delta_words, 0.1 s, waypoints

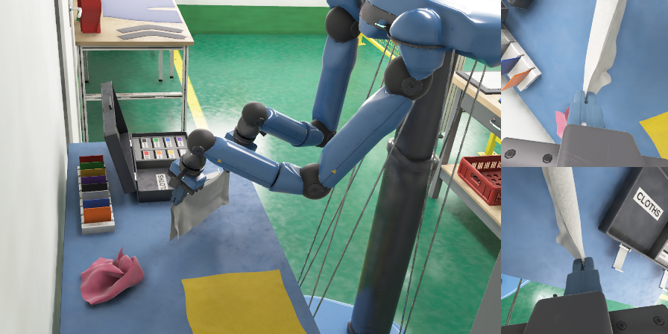R 6 936 1616, -28 94 20, -77 -35 53, 2. L -135 935 1412, -28 94 20, 77 34 -53, 2. Base. Camera 1102, 4 50 87, 100 -8 0

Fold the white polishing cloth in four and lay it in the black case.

R right 0 open 1 L near 1 tipaway 0 open 1 B500500500
